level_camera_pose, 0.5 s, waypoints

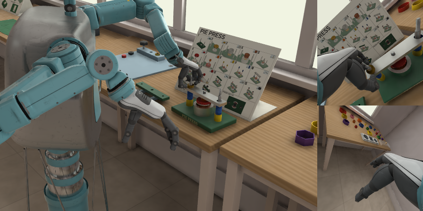R -17 488 795, 0 100 0, 99 0 -14, 96, tips 15 -12 123, 21 106 124, 4 106 125. L 135 611 1402, 7 99 -8, -79 0 -61, 24, tips 16 -20 106, 16 -73 108, 6 -44 73. Base. Camera 710, 1 44 90, 100 -1 0
R496622449500600500599500486096t500500500i500500500m500500500 L534653601507599492421500439024t500500500i500500500m500500500 B500500500

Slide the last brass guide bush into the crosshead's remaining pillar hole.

L533636602507599492421500439023m500500501
